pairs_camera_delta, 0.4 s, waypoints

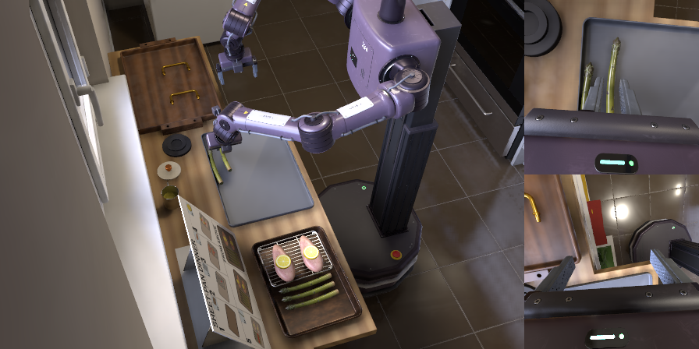R -84 -350 2141, 7 49 87, 97 -23 5, 110. L -138 -97 2062, -13 21 97, 96 -22 17, 22. Base. Camera 1592, -1 -63 -78

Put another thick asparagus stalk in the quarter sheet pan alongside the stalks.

R: position x=+0 y=+0 z=+0 | L: position x=+0 y=+20 z=+27 rotation rx=-0.1 ry=-0.1 rz=-0.6 | base forward=+0 left=+0 turn_left=+0.0
